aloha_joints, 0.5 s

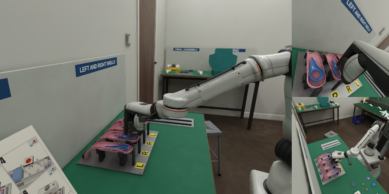R joints -27 8 108 -89 48 93, 709 164 97, 42 -8 -91, 82 -39 41, 0, tips 30 63 114, 24 68 177, 9 62 106, -14 57 94, -31 55 85. Torso joints 291. Base. Camera 320 791 476, 41 -86 -29, -90 -43 1
[-0.472, 0.146, 1.887, -1.551, 0.839, 1.619, 0.00, 0.030, 0.063, 0.114, 0.024, 0.068, 0.177, 0.009, 0.062, 0.106, -0.014, 0.057, 0.094, -0.031, 0.055, 0.085, 0.291, 0.000, 0.000, 0.000]

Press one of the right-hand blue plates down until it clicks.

[-0.477, 0.161, 1.910, -1.614, 0.833, 1.703, 0.00, 0.030, 0.063, 0.114, 0.024, 0.068, 0.177, 0.009, 0.062, 0.106, -0.014, 0.057, 0.094, -0.031, 0.055, 0.085, 0.291, 0.000, 0.000, 0.000]
